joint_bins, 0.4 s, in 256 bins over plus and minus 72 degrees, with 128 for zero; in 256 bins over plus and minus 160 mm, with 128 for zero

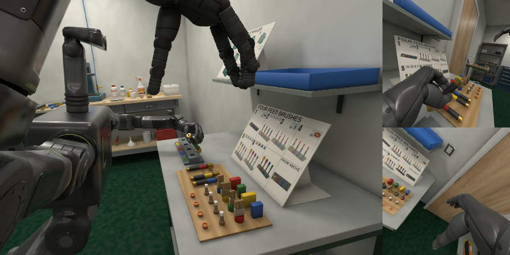R joints 168 73 -95 95 -78 115 -156, 325 -423 441, 0 0 -100, 100 -1 0, 96, tips 15 -12 123, 21 106 124, 4 106 125, -13 107 122, -28 104 102. L joints 38 71 -36 104 154 -49 -33, 440 208 132, -22 -85 -48, -79 44 -43, 14, tips 15 -33 124, 20 -63 125, 4 -61 125, -13 -58 122, -28 -60 110. Torso joints 196. Base. Camera 255 -701 462, 19 94 -28, 97 -22 -7

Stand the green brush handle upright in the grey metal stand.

128 128 128 128 128 128 128 255 128 128 128 128 128 128 128 128 128 128 128 128 128 128 128 90 127 161 132 139 138 136 0 128 128 128 128 128 128 128 128 128 128 128 128 128 128 128 128 128 128 128
